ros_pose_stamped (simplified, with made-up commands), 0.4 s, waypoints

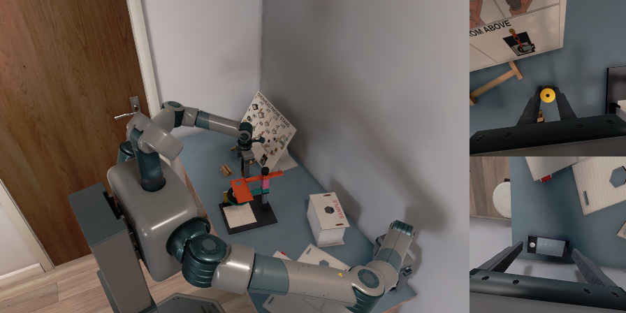R 746 -416 42, 10 -2 -99, 21 98 0, 128. L 625 364 21, 0 0 -100, -26 -97 0, 36. Base. Camera -147 -739 1317, 41 63 -66, 83 -56 -2
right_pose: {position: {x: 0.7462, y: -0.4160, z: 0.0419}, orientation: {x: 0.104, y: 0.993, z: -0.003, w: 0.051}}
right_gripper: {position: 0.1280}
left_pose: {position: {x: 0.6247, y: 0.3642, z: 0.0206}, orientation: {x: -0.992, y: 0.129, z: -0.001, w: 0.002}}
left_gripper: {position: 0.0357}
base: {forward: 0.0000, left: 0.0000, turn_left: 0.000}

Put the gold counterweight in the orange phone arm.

right_pose: {position: {x: 0.7461, y: -0.4158, z: 0.0419}, orientation: {x: 0.104, y: 0.993, z: -0.003, w: 0.051}}
left_pose: {position: {x: 0.6254, y: 0.3614, z: 0.0774}, orientation: {x: -0.992, y: 0.126, z: 0.000, w: 0.002}}
left_gripper: {position: 0.0257}
